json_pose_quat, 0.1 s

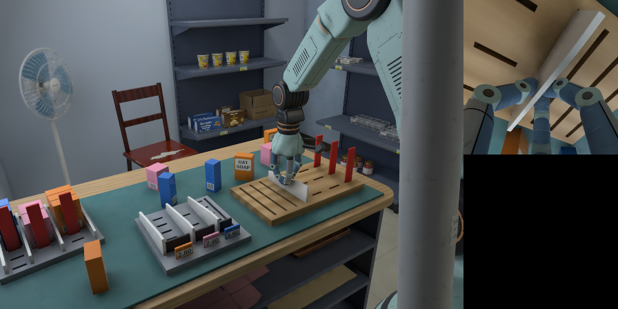R 428 -76 921, 1 0 -100, 6 100 0, 0, tips 0 -11 146, 5 4 145, -5 4 146. Base. Camera -195 536 1378, 76 -52 -40, -57 -82 -3
{"arm": {"position": [0.428, -0.076, 0.921], "rotation": [0.004, 0.030, 1.000, -0.001], "gripper": 0.000, "thumb": [0.000, -0.011, 0.146], "index": [0.005, 0.004, 0.145], "middle": [-0.005, 0.004, 0.146]}, "base": [0.000, 0.000, 0.000]}

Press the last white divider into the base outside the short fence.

{"arm": {"position": [0.428, -0.075, 0.942], "gripper": 0.033, "thumb": [0.000, 0.017, 0.127], "index": [-0.025, -0.015, 0.116], "middle": [0.025, -0.016, 0.116]}}
